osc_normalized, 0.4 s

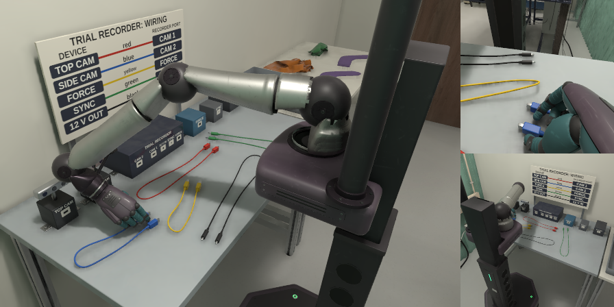R 454 218 821, -9 -51 -85, -98 18 0, 13, tips 15 27 125, 15 67 126, 6 43 74, -10 40 67, -21 39 60. Base. Camera -123 731 1502, 42 -73 -54, -85 -52 3

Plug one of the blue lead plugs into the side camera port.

[0.002, -0.001, -0.009, 0.000, 0.000, 0.000, 0.84, -0.001, 0.037, -0.001, 0.003, -0.041, 0.000, 0.000, 0.000, 0.000, 0.000, 0.000, 0.000, 0.000, 0.000, 0.000, 0.000, 0.000, 0.000]
